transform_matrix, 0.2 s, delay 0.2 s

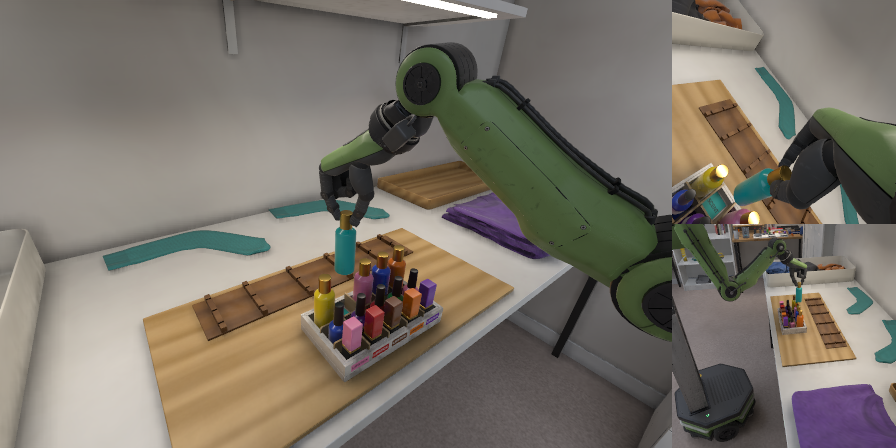R 537 -207 217, 2 -14 -99, 100 3 2, 5, tips 15 33 124, 15 62 125, 7 44 63, -10 43 56. Base. Camera 306 155 418, 51 -74 -45, -81 -58 3
matrix: -0.026 0.999 0.021 0.537 0.989 0.029 -0.142 -0.207 -0.143 0.017 -0.990 0.217; gripper: 0.005; thumb: 0.015 0.033 0.124; index: 0.015 0.062 0.125; middle: 0.007 0.044 0.063; ring: -0.010 0.043 0.056
base: 0.000 0.000 0.000

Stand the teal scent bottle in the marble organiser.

matrix: -0.059 0.998 0.027 0.528 0.988 0.062 -0.140 -0.198 -0.142 0.018 -0.990 0.187; gripper: 0.000; thumb: 0.016 0.048 0.119; index: 0.018 0.048 0.120; middle: 0.007 0.044 0.064; ring: -0.010 0.042 0.056
